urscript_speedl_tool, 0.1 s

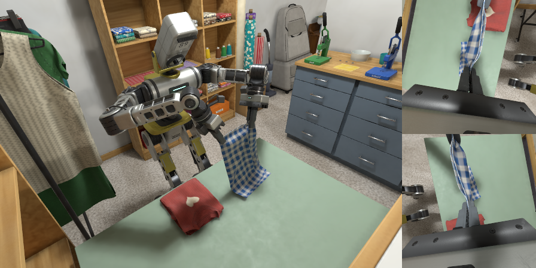R 41 498 668, 47 88 6, 59 -26 -76, 3. L 165 500 764, -18 88 -44, -59 26 76, 4. Base. Camera 1523, -4 57 82, 100 7 0

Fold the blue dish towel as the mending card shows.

speedl(in_tool([-0.011, -0.043, 0.027, 0.03, 0.00, 0.02]), a=5) # right
rq_move(255) # right
speedl(in_tool([-0.011, 0.043, 0.027, -0.03, 0.00, -0.01]), a=5) # left
rq_move(249) # left
set_base([0.000, 0.000, 0.00])
